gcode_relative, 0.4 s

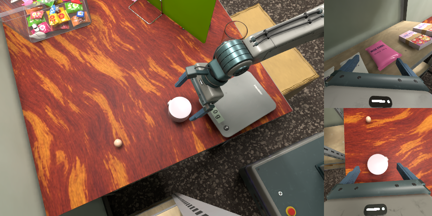R 541 -503 90, 52 -3 -86, -5 -100 0, 110. L 698 251 254, 84 -39 -37, -51 -79 -33, 110. Camera 699 -289 743, -11 -32 -94, -92 40 -2

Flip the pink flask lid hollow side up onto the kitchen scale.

T1 G91 G1 X2.6 Y-0.1 Z-12.5 A0.0 B-3.1 C0.5 S104.0
T2 G91 G1 X0.0 Y-0.1 Z0.0
